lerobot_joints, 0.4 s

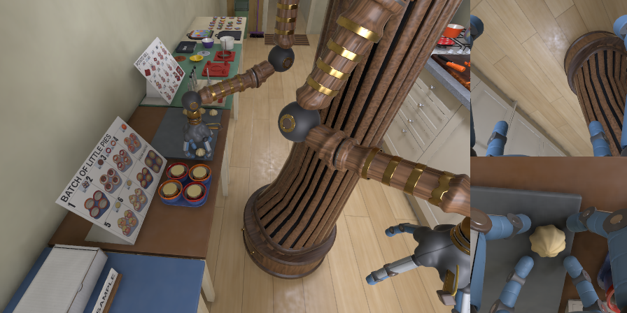R joints 3 -7 -6 88 -1 -82 -22, 471 -215 32, 0 0 -100, 91 41 0, 69, tips 0 -44 179, 44 0 179, 0 45 179, -45 0 179. L joints -23 26 128 120 -20 -103 53, 109 589 223, 0 0 -100, 97 -25 0, 195, tips 0 110 179, 110 0 179, 0 -110 179, -110 0 179. Torso joints 708. Base. Camera 580 623 841, -23 -66 -72, -94 34 -1
{"right_j1.pos": 3.0, "right_j2.pos": -6.9, "right_j3.pos": -5.7, "right_j4.pos": 88.5, "right_j5.pos": -0.6, "right_j6.pos": -81.5, "right_j7.pos": -21.7, "right_grip.pos": 36, "right_thumb_x.pos": 0.0, "right_thumb_y.pos": -44.4, "right_thumb_z.pos": 178.9, "right_index_x.pos": 44.4, "right_index_y.pos": 0.0, "right_index_z.pos": 178.7, "right_middle_x.pos": 0.2, "right_middle_y.pos": 44.7, "right_middle_z.pos": 178.6, "right_ring_x.pos": -44.9, "right_ring_y.pos": -0.2, "right_ring_z.pos": 178.6, "left_j1.pos": -23.0, "left_j2.pos": 25.9, "left_j3.pos": 127.9, "left_j4.pos": 120.3, "left_j5.pos": -20.4, "left_j6.pos": -103.0, "left_j7.pos": 52.9, "left_grip.pos": 100, "left_thumb_x.pos": 0.0, "left_thumb_y.pos": 109.7, "left_thumb_z.pos": 178.9, "left_index_x.pos": 109.8, "left_index_y.pos": 0.0, "left_index_z.pos": 178.8, "left_middle_x.pos": 0.0, "left_middle_y.pos": -109.8, "left_middle_z.pos": 178.8, "left_ring_x.pos": -109.8, "left_ring_y.pos": 0.0, "left_ring_z.pos": 178.8, "t1.pos": 707.7, "forward.pos": 0.0, "left.pos": 0.0, "turn_left.pos": 0.0}

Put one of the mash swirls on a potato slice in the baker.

{"right_j1.pos": 3.0, "right_j2.pos": -6.9, "right_j3.pos": -5.7, "right_j4.pos": 88.2, "right_j5.pos": -0.6, "right_j6.pos": -81.2, "right_j7.pos": -21.7, "right_grip.pos": 31, "right_thumb_x.pos": 0.0, "right_thumb_y.pos": -39.3, "right_thumb_z.pos": 178.8, "right_index_x.pos": 39.4, "right_index_y.pos": 0.0, "right_index_z.pos": 178.7, "right_middle_x.pos": 0.1, "right_middle_y.pos": 40.7, "right_middle_z.pos": 178.6, "right_ring_x.pos": -40.0, "right_ring_y.pos": -0.2, "right_ring_z.pos": 178.6, "left_j1.pos": -23.1, "left_j2.pos": 25.9, "left_j3.pos": 127.9, "left_j4.pos": 120.4, "left_j5.pos": -20.4, "left_j6.pos": -103.0, "left_j7.pos": 52.9, "left_grip.pos": 100, "left_thumb_x.pos": 0.0, "left_thumb_y.pos": 109.7, "left_thumb_z.pos": 178.9, "left_index_x.pos": 109.8, "left_index_y.pos": 0.0, "left_index_z.pos": 178.8, "left_middle_x.pos": 0.0, "left_middle_y.pos": -109.8, "left_middle_z.pos": 178.8, "left_ring_x.pos": -109.8, "left_ring_y.pos": 0.0, "left_ring_z.pos": 178.8, "t1.pos": 707.4, "forward.pos": 0.0, "left.pos": 0.0, "turn_left.pos": 0.0}
